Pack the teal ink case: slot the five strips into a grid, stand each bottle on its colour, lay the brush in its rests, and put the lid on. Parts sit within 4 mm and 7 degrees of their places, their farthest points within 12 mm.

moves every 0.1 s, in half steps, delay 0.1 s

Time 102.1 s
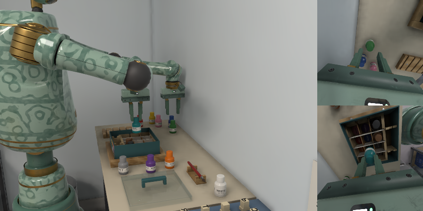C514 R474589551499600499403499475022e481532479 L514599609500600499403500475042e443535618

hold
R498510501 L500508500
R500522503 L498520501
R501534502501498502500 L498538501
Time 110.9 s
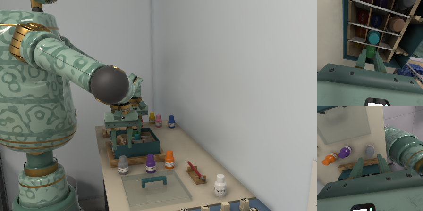C514 R465599500499600500403499474041e469530429 L471607560500600500403500475023e432550622

hold
L500498500
hold
hold
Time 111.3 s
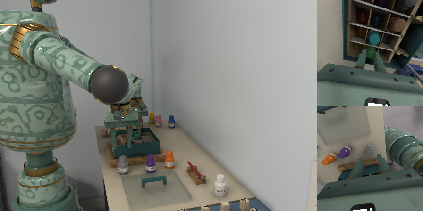C514 R465599500499600500403499474041e469530429 L471608560500600500403500475023e432550622

L497500500
hold
hold
L500500500500500500510
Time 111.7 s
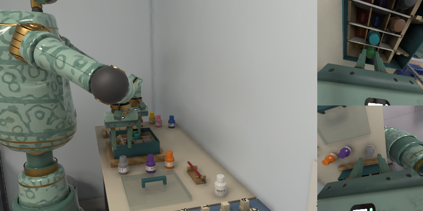C514 R465599500499600500403499474041e469530429 L471608560500600499403500475023e432550622

L500500500500500500504
hold
hold
L498498501
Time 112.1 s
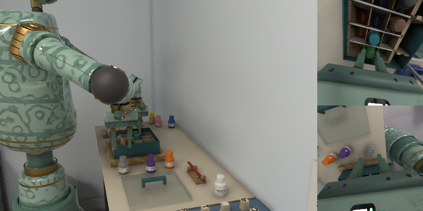C514 R465599500499600500403499474041e469530429 L471608560500600499403500475027e432550622

hold
hold
R500510500
R500522500
R498536501
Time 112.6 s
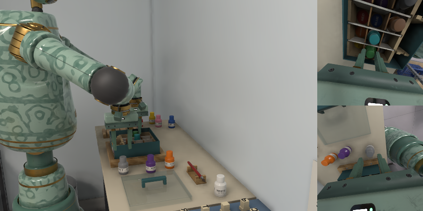C514 R465602500499600500403499474041e469531430 L471608561500600499403500475027e432550622

R498546501
R498540501500500497500
R500526500
R500512500
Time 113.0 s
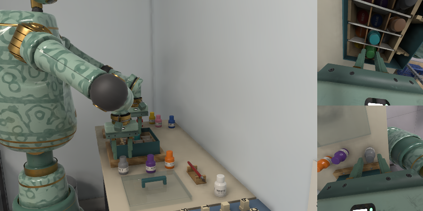C514 R465610500500600500403500474041e468535431 L471608561500600499403500475027e432550622

R499504498
hold
R500500500500500500478
hold
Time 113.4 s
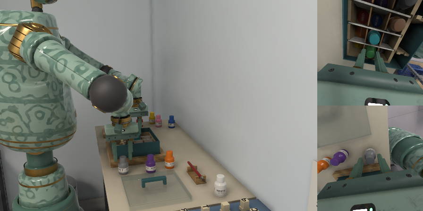C514 R465611500500600500403500474030e468535431 L471608561500600499403500475027e432550622

R498498501
R498498501500500500495
hold
hold
R499484498 L499484498
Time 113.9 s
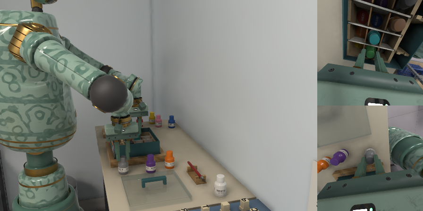C514 R465610500500600500403500474022e468535431 L471607560500600499403500475027e432550622

R500464500 L500466500
R500436503 L501436504
R500410513 L499416516
R498406544 L497428552
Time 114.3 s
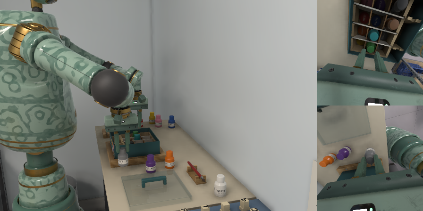C514 R465595502500600500403500475022e470529430 L471593563500600500403500475027e435543625

R496416578 L497454592501500502515
R497446608 L498478617e447482576
R497478625 L499494624
R496494631501500502500 L497500625
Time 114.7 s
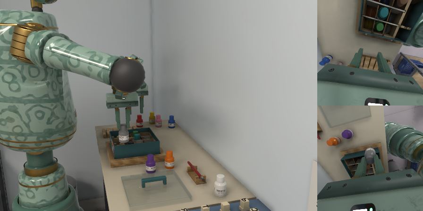C514 R465585523500600499403499475022e480527453 L471589585500600500403499475042e425537641

R497502628 L497500625500500500500
R495516606 L496500624
R496530581 L498498622
R499536541 L498498620
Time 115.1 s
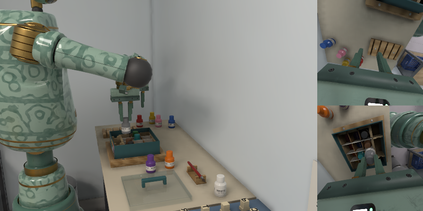C514 R464589548499600499403499474022e482530476 L470589616500600499403499475042e410534653

R501536512 L498502620
R502522499 L497522598501500502500
L498544574
L500546540
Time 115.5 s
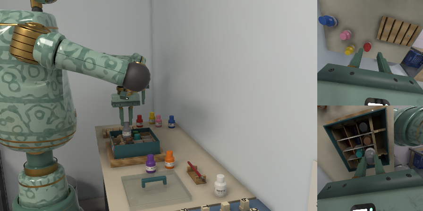C514 R464593548499600500403499474022e481532478 L470595635499600499403498475042e402533657

L498536511
R499500498 L499520498
hold
hold
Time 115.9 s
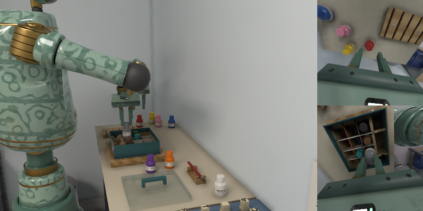C514 R464593548499600500403499474022e481533478 L470599636499600499403499475042e402535656

hold
hold
R500510500 L500508500
R500524500 L501520502
R500536500e490528497 L501538502499500498500
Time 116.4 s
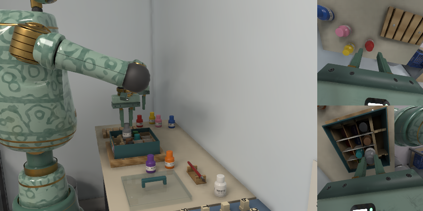C514 R464596548499600500403499475022e480534478 L470601636499600499403499475042e402536656

R500540500 L503546500
R499542498e493518500 L500540500
R499540498e498506504 L500526500
R500530500e498504504
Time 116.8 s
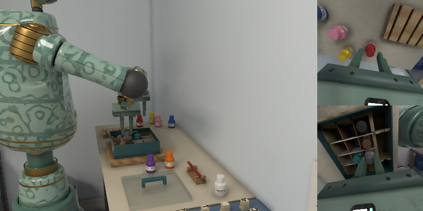C514 R464605548499600500403499474022e478538478 L471610636500600499403499475042e402540654

R500518500 L500502500
hold
hold
hold
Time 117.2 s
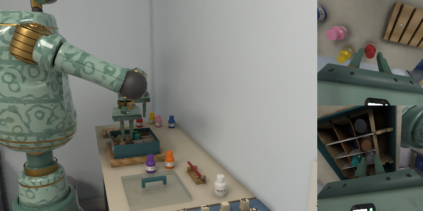C514 R464608548499600500403499474022e478539478 L471610636500600499403500475042e402540654

R499502498500502500510 L500500500500500500477
R499502498500502500504
R500500500500500500500
R500498500
hold
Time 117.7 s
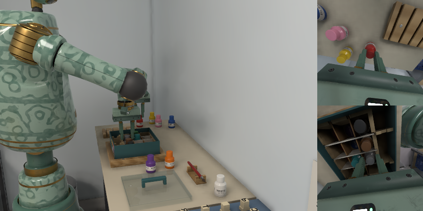C514 R464608548499600500403500475032e478539478 L471610636500600499403499475023e402541654

L497498500500500500495
hold
hold
hold
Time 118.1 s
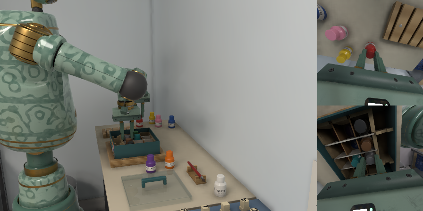C514 R464608548499600500403500475026e478539478 L471610636500600499403499475023e402540654

hold
R500484500 L500484500
R500464500 L502462499
R504434495 L501430494
R511414484 L502408483
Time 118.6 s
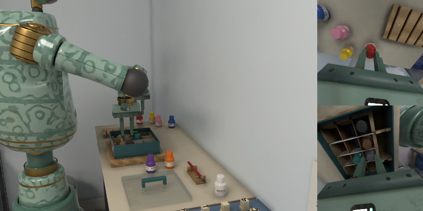C514 R465600548500600500403500475026e480534477 L471602636500600499403500475023e402537656

R538428454 L508404451500500500500
R566462425498500501516 L513418415
R582484410 L520448387
R584494406 L523480372
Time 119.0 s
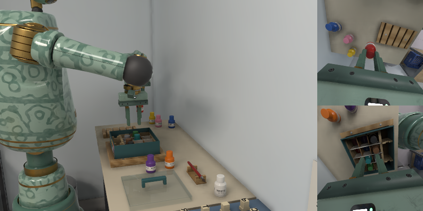C514 R477590534499600500403499475042e483525462 L474585620500600499403500475023e410532654

R586498405e485486408 L523496365e577518446
R586500405 L520498364e577518436
R584500406 L521498366
R584498406 L521498366
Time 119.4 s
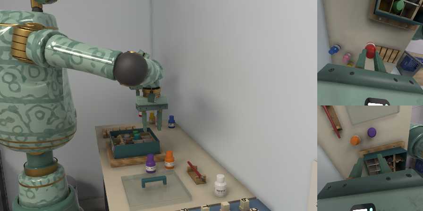C514 R496589513499600500403499475042e479521444 L478585590499600500403499475023e427534641

R584500406 L521500366
R586500405 L521500366500500500500
R586500405 L521498366e560504397
R584500406 L520500371
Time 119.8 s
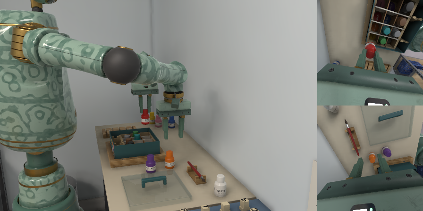C514 R517590490499600500403499475042e475518434 L484585558499600500403499475023e442534620

R584498406 L516514389
R584498409 L514528416
R584498409 L506536455
R582502410 L502536486
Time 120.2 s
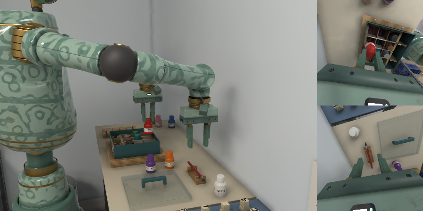C514 R533590471498600500403499475042e475517433 L486590542499600500403499475023e447537603

R570520424 L500522503
R553540444 L500506503
R531546469
R510540490
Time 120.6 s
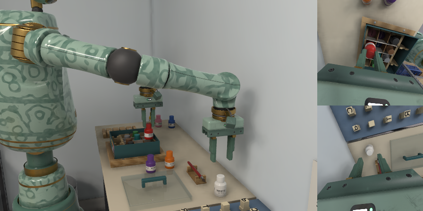C514 R545597458498600501403499475042e478521442 L486593543499600500403499475023e446539603

R501522502
hold
hold
hold
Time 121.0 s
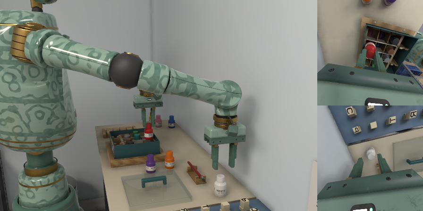C514 R545600458499600500403499475042e478523443 L486593543499600500403499475023e446539603

hold
R496508505 L498510501
R494520509 L497524502
R494536509 L498536501500500497500
R496546508499500498500 L501542502
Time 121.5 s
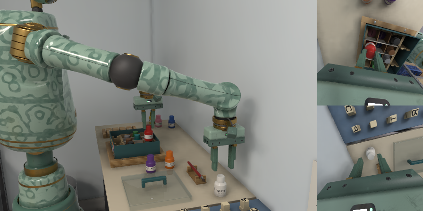C514 R545603459499600500403499475042e478525445 L486597543499600500403499475023e445542602

R498540507 L498544501
R498528501 L498540501
R498514501 L497530500
L499518498500500500500
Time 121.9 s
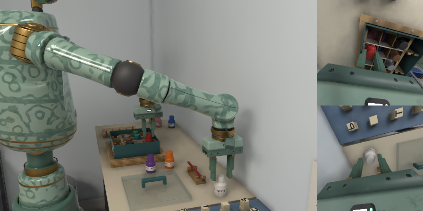C514 R544611460499600499403499475042e478529448 L486606543500600500403500475023e442546601

hold
hold
hold
L500500500
hold
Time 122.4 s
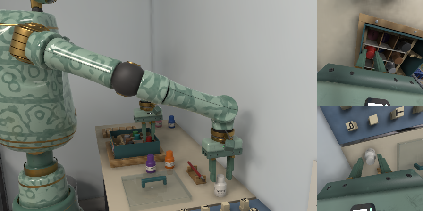C514 R544611460500600499403500475042e478529448 L486607543500600500403500475023e442546601

hold
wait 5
R498500501502500499477 L500500500500500500510
L500500500500500500504
R499498498
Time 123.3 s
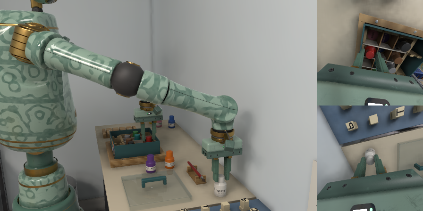C514 R544611460500600500403500475023e478529447 L486607543500600500403500475027e442546600

R499498498500500500495
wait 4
R498498501
hold
hold
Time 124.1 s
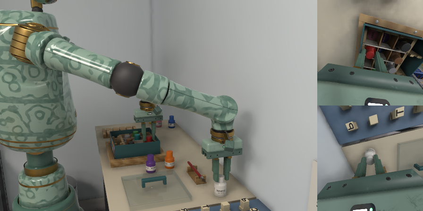C514 R544611460500600500403500475022e478529447 L486608543500600500403500475027e442546600

R498496501 L498496501
R498484501 L498484501
R500468500 L498466501
R498440501 L500436503
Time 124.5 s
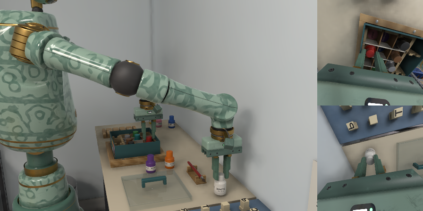C514 R544607461500600500403500475022e478527445 L486604543500600500403500475027e443545602

R492418506 L502414516
R475406527 L504428558
R456412551 L507458598500500500515
R436440574500500503500 L509480621
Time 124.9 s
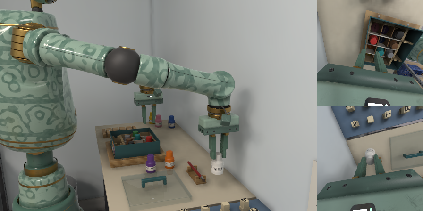C514 R540589466501600500403501475022e476516435 L487590555501600500403501475032e444537613

R422470589 L511494627
R419490595 L510500626500500503500
R415498597 L511500627
R415500597 L511500627e456500558
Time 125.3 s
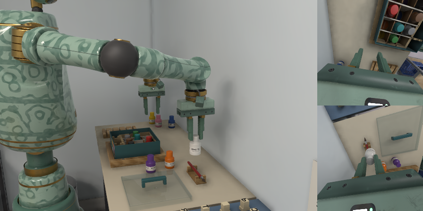C514 R523585486500600499403500475022e475515433 L490589582500600499403499475042e435535630

R415500597 L510500626e459500551
R417500599 L510498626e462496546
R417500596 L510498626
R417500596 L510500626
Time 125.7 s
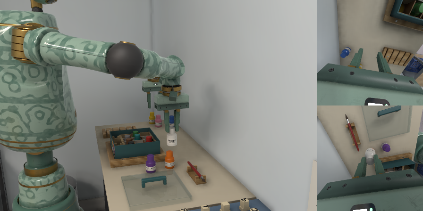C514 R505585507500600499403500475022e479517441 L493589610500600499403499475042e427535641

R417500596 L510504623
R417500596 L509522604
R417500596 L505542579
R420500593501498502500 L503546543
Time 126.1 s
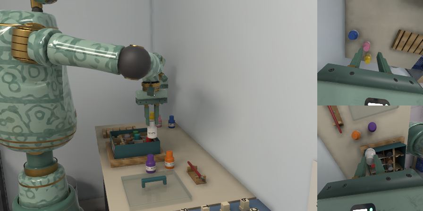C514 R487585528500600499403500475022e483520457 L495594633499600499403499475042e423535644

R419498595 L502536513
R419498595501500502500e499522598 L500520497
R420502593e491524600 L499506496
R429516582e485526589 L499500498
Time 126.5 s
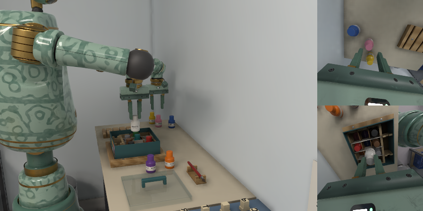C514 R469585549499600500403499474022e483524478 L495599635500600499403500475042e423537643

R444530565e480530573
R466536538
R487532512
R497520500
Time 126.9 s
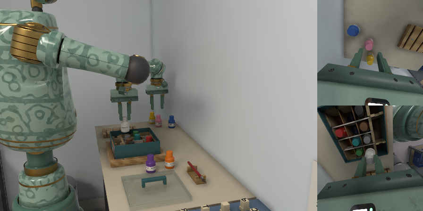C514 R461593559499600500403499474022e480530489 L495599635500600499403500475042e423537643

hold
hold
hold
hold
hold
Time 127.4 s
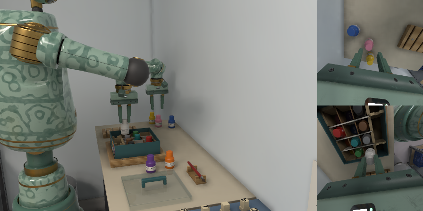C514 R461593558499600500403499474022e480530489 L495599635500600499403500475042e423537643

hold
R502502499
R502504496
R502508493499500498500
R504508495
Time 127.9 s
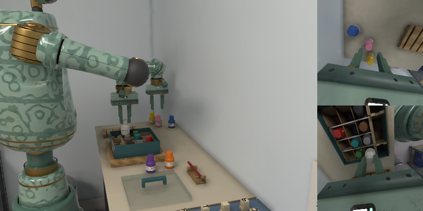C514 R462594558499600500403499474022e480530488 L495599635500600499403500475042e423537643

R502510499
R499510498
R499510498
R500510500
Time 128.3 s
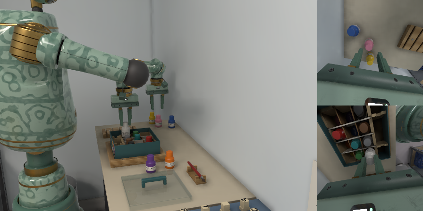C514 R462597557500600499403499474022e479532488 L495599635500600499403500475042e423537643

R498510501
R497510500502500499500
R499510498
R499510498
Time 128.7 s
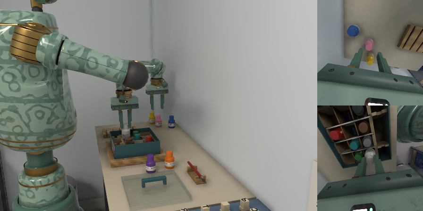C514 R462599557500600500403500474022e479533488 L495599635500600499403500475042e423537643

R500510500
R500510500
R500510500
R500510500
